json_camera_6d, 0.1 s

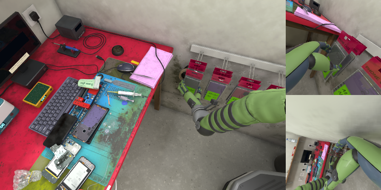R 644 -119 564, -96 28 -2, -18 -55 82, 118, tips 15 -28 141, 23 110 144, 6 110 144. L 283 -22 894, 52 -36 78, 81 50 -31, 74, tips 25 -45 148, 25 -135 134, 6 -133 142. Camera 1456, -6 -51 -86
{"right": {"position": [0.644, -0.119, 0.564], "rotation": [-0.221, -0.785, -0.578, -0.180, -0.550, 0.815], "gripper": 0.118, "thumb": [0.015, -0.028, 0.141], "index": [0.023, 0.110, 0.144], "middle": [0.006, 0.110, 0.144]}, "left": {"position": [0.283, -0.022, 0.894], "rotation": [0.276, -0.791, -0.546, 0.809, 0.498, -0.312], "gripper": 0.074, "thumb": [0.025, -0.045, 0.148], "index": [0.025, -0.135, 0.134], "middle": [0.006, -0.133, 0.142]}}

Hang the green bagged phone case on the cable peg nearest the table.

{"right": {"position": [0.644, -0.119, 0.564], "rotation": [-0.221, -0.785, -0.579, -0.180, -0.551, 0.815], "gripper": 0.118, "thumb": [0.015, -0.028, 0.141], "index": [0.023, 0.110, 0.144], "middle": [0.006, 0.110, 0.144]}, "left": {"position": [0.289, -0.034, 0.899], "rotation": [0.280, -0.789, -0.547, 0.806, 0.502, -0.312], "gripper": 0.059, "thumb": [0.026, -0.066, 0.141], "index": [0.025, -0.125, 0.139], "middle": [0.007, -0.122, 0.146]}}
